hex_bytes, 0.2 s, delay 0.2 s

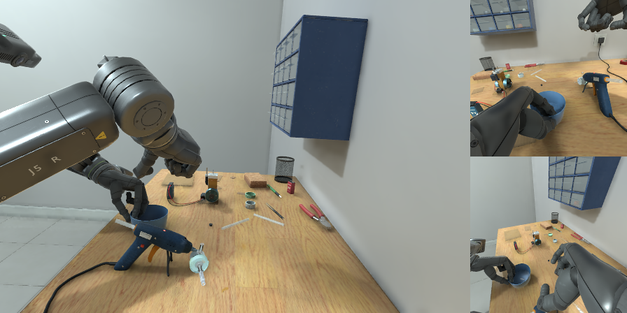R -132 149 483, -39 81 44, 67 -8 74, 28, tips 16 17 107, 16 77 108, 6 43 74, -10 40 66, -21 39 59. L -242 310 610, 33 81 -49, -93 21 -29, 0, tips 16 -38 124, 24 -52 126, 7 -53 125, -10 -43 56, -22 -42 51. Camera 348, 1 23 97, 100 -6 0

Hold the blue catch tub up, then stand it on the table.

800800800800800800B75800800800800800800800800800800800800800800800800800800800800800F757FF81E8088027E78067FE7F1808800800800800800800
